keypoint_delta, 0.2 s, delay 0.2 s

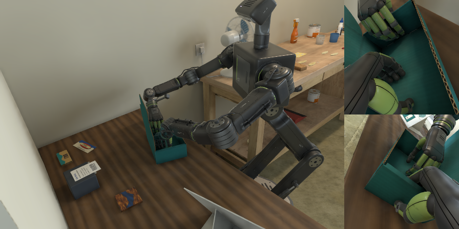R -135 752 1155, 7 98 -21, 28 -22 -94, 3, tips 16 43 122, 23 60 125, 5 61 125, -12 62 121, -27 64 109. L -103 761 1002, 0 100 1, 49 1 -87, 45, tips 15 -18 123, 21 -79 125, 5 -78 125, -12 -80 122, -27 -82 110. Base. Camera 778, -5 49 87, 100 10 0

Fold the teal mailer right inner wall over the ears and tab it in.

R514499504470498493468501501t502516493i497484494m500491496r500497499l500496499 L503520498506498489502502497t500504501i500499501m500500500r500499500l500500500 B500500500
